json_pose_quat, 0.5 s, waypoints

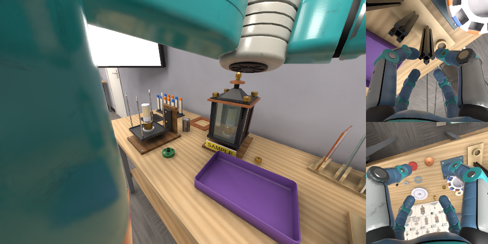R 274 -328 1151, 1 0 -100, 78 63 0, 60, tips 0 -36 123, 36 0 123, 0 37 123, -37 0 123. L 423 -67 966, 1 1 -100, 18 -98 -1, 35, tips 0 24 123, 24 0 123, 0 -24 123, -24 0 123. Base. Head 57 24. Camera 126 78 1125, 49 77 -41, 84 -54 0
{"right": {"position": [0.274, -0.328, 1.151], "rotation": [0.005, 0.432, 0.902, 0.000], "gripper": 0.060, "thumb": [0.000, -0.036, 0.123], "index": [0.036, 0.000, 0.123], "middle": [0.000, 0.037, 0.123], "ring": [-0.037, 0.000, 0.123]}, "left": {"position": [0.423, -0.067, 0.966], "rotation": [0.005, -0.996, -0.092, -0.003], "gripper": 0.035, "thumb": [0.000, 0.024, 0.123], "index": [0.024, 0.000, 0.123], "middle": [0.000, -0.024, 0.123], "ring": [-0.024, 0.000, 0.123]}, "base": [0.000, 0.000, 0.000], "head": [0.999, 0.422]}

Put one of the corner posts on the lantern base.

{"right": {"position": [0.274, -0.329, 1.151], "rotation": [0.004, 0.429, 0.904, 0.000], "gripper": 0.059, "thumb": [0.000, -0.035, 0.123]}, "left": {"position": [0.423, -0.066, 0.943], "rotation": [0.004, -0.996, -0.092, -0.004], "gripper": 0.025, "thumb": [0.000, 0.020, 0.123], "index": [0.020, 0.000, 0.123], "middle": [0.000, -0.019, 0.123], "ring": [-0.020, 0.000, 0.123]}}
